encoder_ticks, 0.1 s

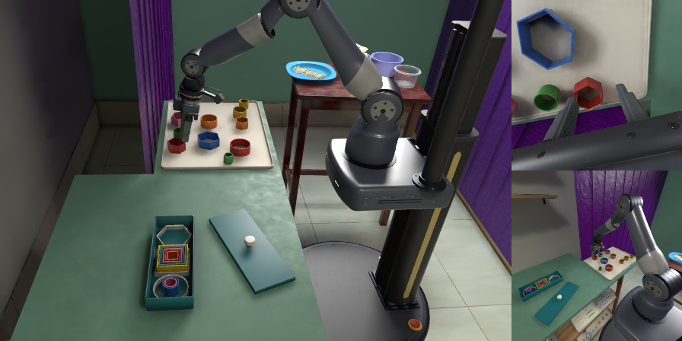R joints 15 49 73 4 48 -22, 604 -133 75, 17 1 -99, -7 100 0, 56. Torso joints 486. Base. Camera 581 1075 754, -14 -82 -56, -99 13 6
2219,2608,2882,2099,2598,1798,56,486,0,0,2048

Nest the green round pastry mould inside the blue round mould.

2272,2639,2826,2101,2623,1750,56,486,0,0,2048
